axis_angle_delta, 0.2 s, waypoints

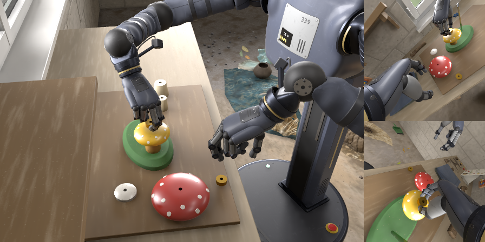R 550 -50 142, 0 0 -100, -9 100 0, 22, tips 15 28 124, 23 66 125, 7 65 125, -10 43 56, -22 42 51. L 471 220 215, 0 0 -100, -86 50 0, 54, tips 15 -12 124, 23 -81 125, 6 -81 126, -10 -40 66, -21 -39 59. Base. Camera 859 674 793, -38 -67 -64, -87 50 -1

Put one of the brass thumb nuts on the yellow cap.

right position: 0.0 0.0 0.0; rotation: 0.00 0.00 -1.00 16.0; gripper: 0.7; thumb: 0.2 1.7 -0.5; index: -0.1 -0.7 -0.2; middle: 0.0 -0.6 -0.2; ring: 0.0 0.0 0.0; little: 0.1 0.0 0.0
left position: 0.0 0.0 0.0; gripper: 5.5; thumb: 0.0 0.0 0.0; index: 0.0 0.0 0.0; middle: -0.1 -0.1 0.0; ring: 0.0 0.0 -0.1; little: 0.0 0.0 -0.1
